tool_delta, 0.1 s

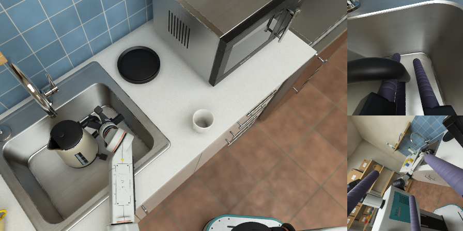R 586 616 347, -99 7 -11, -10 16 98, 116. L -287 1083 474, -53 58 62, 73 -6 68, 35. Camera 1933, 3 91 41, 100 -3 0

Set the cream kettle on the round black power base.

R500500500500500500500 L501500499500500500490
